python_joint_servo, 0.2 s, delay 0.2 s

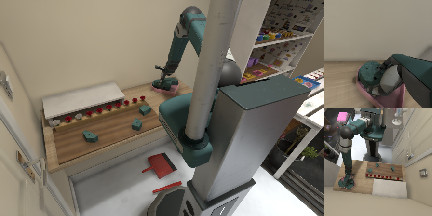R joints 10 65 88 -14 30, 709 -82 85, 18 27 -94, 84 -55 0, 32, tips 16 14 124, 15 79 126, 6 43 70. Torso joints 833. Base. Camera -331 417 734, 70 -36 -61, -41 -91 6
arm.servo_j([0.172, 1.134, 1.539, -0.248, 0.522])
arm.gripper.move(0.032)
arm.move_thumb(0.016, 0.014, 0.124)
arm.move_index(0.015, 0.079, 0.126)
arm.move_middle(0.006, 0.043, 0.070)
torso.move(0.833)
base.move(0.000, 0.000, 0.000)

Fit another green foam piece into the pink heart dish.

arm.servo_j([0.175, 1.172, 1.499, -0.238, 0.520])
arm.gripper.move(0.028)
arm.move_thumb(0.016, 0.017, 0.124)
arm.move_index(0.016, 0.076, 0.125)
arm.move_middle(0.006, 0.043, 0.071)
